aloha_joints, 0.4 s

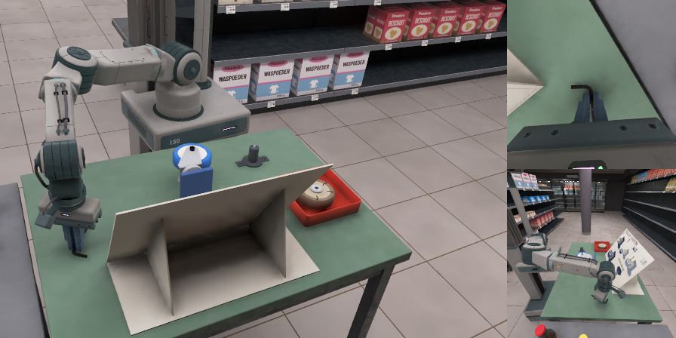R joints -105 -75 -104 63 -71 85 -156, 520 -469 12, -1 0 -100, -62 -79 0, 6. Torso joints 438. Base. Camera 1297 -613 773, -64 50 -58, 55 83 10
[-1.835, -1.314, -1.816, 1.104, -1.232, 1.483, -2.724, 0.06, 0.438, 0.000, 0.000, 0.000]

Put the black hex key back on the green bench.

[-1.835, -1.316, -1.817, 1.103, -1.233, 1.482, -2.725, 0.36, 0.438, 0.000, 0.000, 0.000]
